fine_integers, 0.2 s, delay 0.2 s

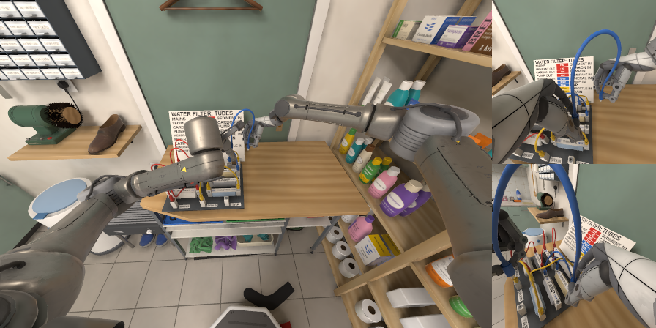R 704 29 1113, -31 33 -89, 70 71 1, 0, tips 18 39 122, 19 63 123, 7 48 67, -11 47 60. L 598 86 1145, 23 -39 -89, -86 -51 0, 1, tips 18 -39 122, 19 -63 124, 7 -49 68, -11 -47 60. Base. Head 3 43. Camera 139 5 1534, 72 4 -69, 6 -100 0
70400,2913,111301,-10199,-24980,-2651,48,1779,3904,12191,1905,6300,12309,700,4842,6731,-1149,4652,6028,59775,8589,114525,24804,-14065,5820,64,1779,-3900,12189,1911,-6288,12358,699,-4882,6762,-1112,-4707,5995,0,0,0,608,7540

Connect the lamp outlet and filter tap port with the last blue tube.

68932,7796,103245,-10180,-25240,-1972,0,2079,6504,10890,2368,3853,10736,699,4844,6723,-1152,4659,6030,56658,12168,104858,25168,-12697,6148,23,2177,-6585,10789,2439,-3875,10927,703,-4802,6777,-1110,-4714,5996,2,2,1,605,7541
